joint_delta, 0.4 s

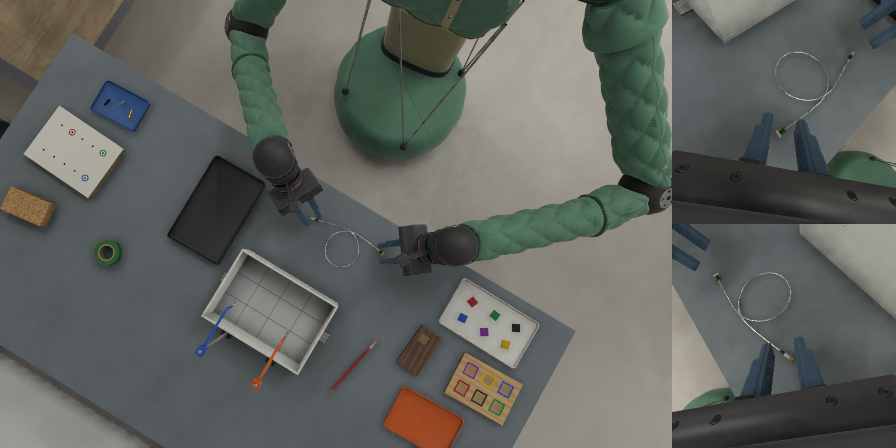R joints 19 23 -27 122 -136 87 -12, 670 -52 55, 33 52 -79, 84 -54 0, 24. L joints 31 48 -43 122 -118 66 -7, 676 146 56, 31 -54 -79, -86 -50 0, 26. Torso joints 681. Camera 748 41 1174, -8 -3 -100, -42 91 1

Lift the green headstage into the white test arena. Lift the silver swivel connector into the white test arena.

R477501490484479465480500 L476492490487464475502500
